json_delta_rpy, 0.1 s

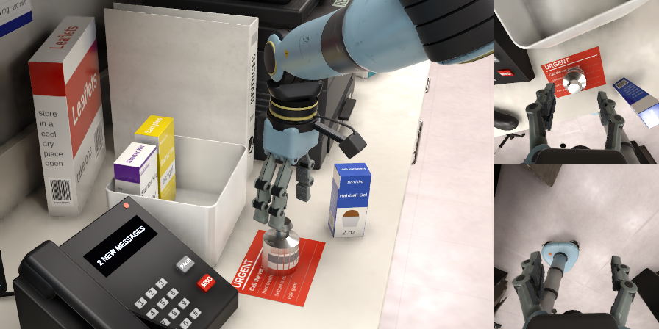R 515 -241 215, 0 0 -100, 0 -100 0, 104. L 265 580 102, 0 0 -100, 56 -83 0, 71. Camera -493 911 634, 82 -29 -49, -32 -95 3

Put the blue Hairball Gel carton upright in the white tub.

{"left": {"position": {"x": 3.7, "y": -8.7, "z": 9.4}, "rotation": {"roll": 0.1, "pitch": -0.1, "yaw": -3.8}}}
